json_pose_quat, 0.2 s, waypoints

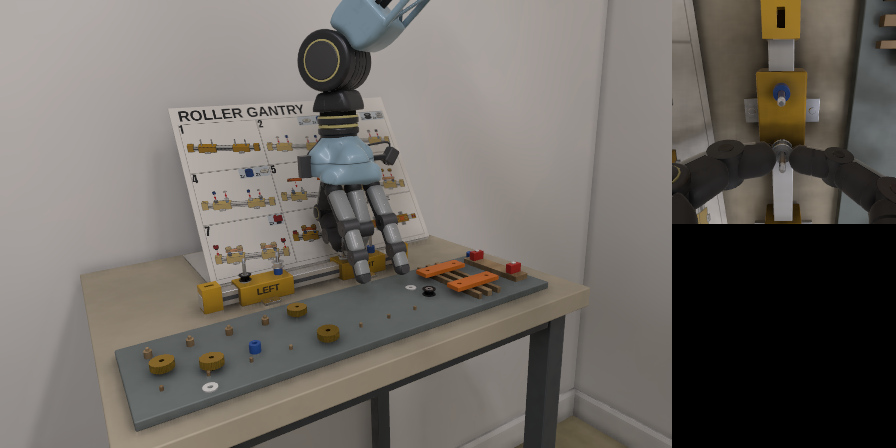R 738 -441 41, 0 0 -100, -59 81 1, 10, tips 0 -19 158, 30 111 168, 0 14 160, -30 110 168. Camera 618 261 272, 18 -95 -26, -98 -17 -5
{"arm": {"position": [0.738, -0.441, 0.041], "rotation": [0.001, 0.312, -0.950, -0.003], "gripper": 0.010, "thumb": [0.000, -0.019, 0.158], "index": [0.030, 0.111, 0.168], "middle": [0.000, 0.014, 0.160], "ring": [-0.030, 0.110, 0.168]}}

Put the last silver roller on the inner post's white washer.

{"arm": {"position": [0.738, -0.441, 0.039], "gripper": 0.000, "thumb": [0.000, -0.016, 0.157], "middle": [0.000, 0.011, 0.159], "ring": [-0.030, 0.110, 0.167]}}
